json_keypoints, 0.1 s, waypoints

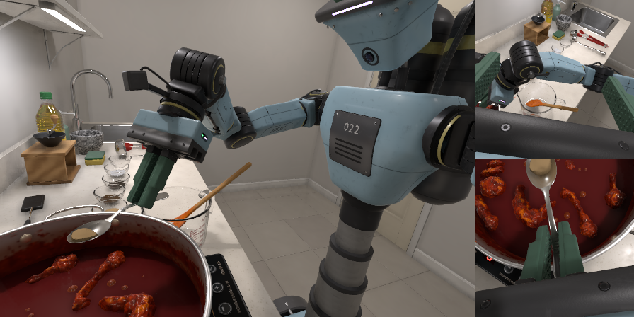R 582 110 225, 44 39 -81, 68 -73 2, 10. L 361 142 525, 48 -82 -29, -87 -49 -6, 110. Camera 579 435 395, -37 -87 -32, -93 36 9
{"right": {"points": [529.3, 63.0, 321.9, 571.5, 120.9, 224.5, 592.0, 99.0, 224.9]}, "left": {"points": [302.9, 241.1, 560.1, 304.5, 110.4, 521.1, 417.6, 174.0, 528.9]}}

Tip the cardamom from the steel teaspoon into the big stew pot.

{"right": {"points": [529.2, 62.8, 322.0, 574.7, 117.3, 224.7, 588.6, 102.3, 225.0]}, "left": {"points": [303.0, 241.2, 560.1, 304.5, 110.4, 521.1, 417.6, 174.0, 528.9]}}
